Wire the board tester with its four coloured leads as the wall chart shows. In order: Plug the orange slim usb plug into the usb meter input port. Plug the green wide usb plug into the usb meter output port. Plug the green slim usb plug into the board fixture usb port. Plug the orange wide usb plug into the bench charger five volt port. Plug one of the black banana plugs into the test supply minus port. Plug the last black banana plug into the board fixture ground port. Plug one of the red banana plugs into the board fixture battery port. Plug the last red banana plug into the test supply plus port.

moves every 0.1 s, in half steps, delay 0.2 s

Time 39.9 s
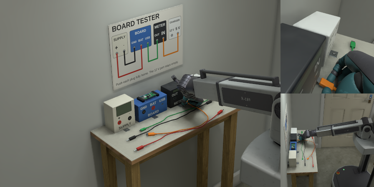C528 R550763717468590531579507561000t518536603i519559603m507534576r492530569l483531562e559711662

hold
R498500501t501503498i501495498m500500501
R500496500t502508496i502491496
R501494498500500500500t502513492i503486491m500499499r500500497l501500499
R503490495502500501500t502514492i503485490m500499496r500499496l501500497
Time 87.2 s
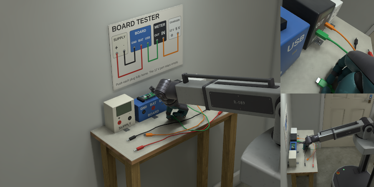C528 R532762684484598509578507563000t519536604i519558604m507533575r492529568l483531561e538705642

R502488499
Rt500499500i500501501
Rt500498500i500501501
R501498502t500496500i499503501
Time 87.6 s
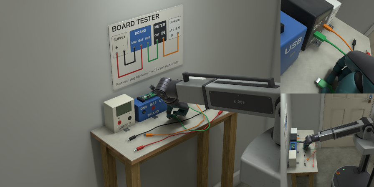C528 R532760683484598509578507563000t519535604i519559604m507533577r492529570l482531562e538703641

R502492499t500493501i499507501m500501503r500501502l500501502
R503486497t499495501r500501503l500501506
R502488499t499498500m500501503r500500504l500501506
Rm499501503r500500504l500501505
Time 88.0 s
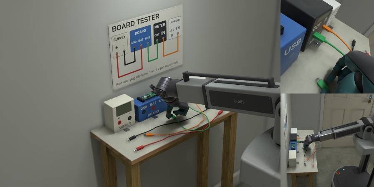C528 R532759683484598509578507563005t519529605i518565605m507534579r492530572l482531564e539702641

R501500502m499502506r499501503l500501503
Rm500501503l500501502
Rt500501499i500499499m500501504r500501502l500501502
R500500500502508499500t500501500
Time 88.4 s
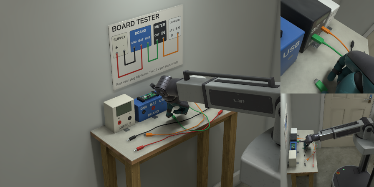C528 R533758683484598509578507563007t518529604i518567606m506536584r491531577l482532569e539701641

R502500499501516498500
R502502499501524498500
R501502498501530498500
R499500498501530498500
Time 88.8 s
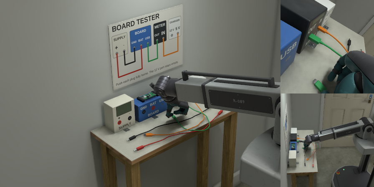C528 R533758683486598512584506554006t518530604i518566605m506536586r492531578l482533570e536702642

R500500500499526498500
R500500500499522498500
R502500499499516498500
R502500499499508498500
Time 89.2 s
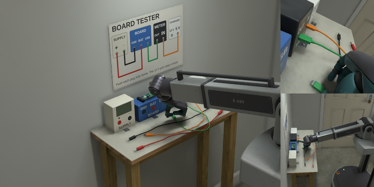C528 R533758682490598515593504537006t518530604i518566605m506536586r492531578l482533570e532702644

R501500502
hold
hold
R499510504
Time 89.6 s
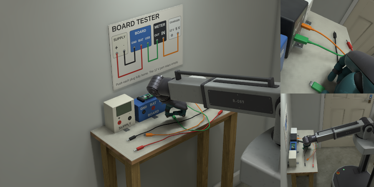C528 R533758682491598515594503533006t518530604i518566605m506536586r492531578l482533570e531703645

R498520507
R498522507
R499518504
R499514502
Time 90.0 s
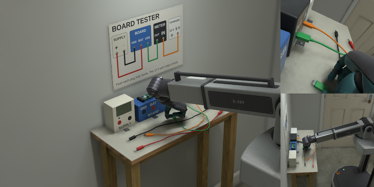C528 R533761683491598515594503534006t518530604i518566605m506536586r492531578l482533570e530705646

R501512502
R501508502
hold
Rt499500500i499501502
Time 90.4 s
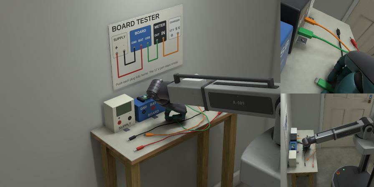C528 R533763683491598515594503534005t518530604i518565604m506536586r492531578l482533570e530707646

hold
Rt499501500i499500502
R498506499t500504500i500497501
Rt500505500i500496500
R498506499
Rt500503500i500496500
Ri501496500
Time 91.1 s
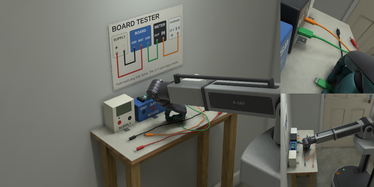C528 R533763683491598515594503534000t518534604i518562604m506536586r492531578l482533570e530707646

Rt500499500i500500501
Rt500500499i500499499m500500499r500500498l501500500
Rt500503498i500497498m500499496r500499496l501499497
Rt501505498i501496498m500498496l502499496
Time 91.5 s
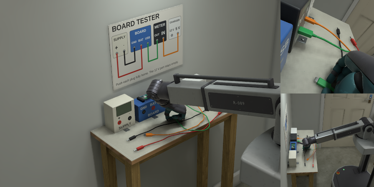C528 R533763682491598515594503534000t518534604i519559604m506536586r492531578l482533570e530707646

Rm500498496r500499496
Rt500505498i501494498m500498496r500499496l502499496
Rm500499496r500499496l501499496
Rt500505498m500499496r500499496l501499496
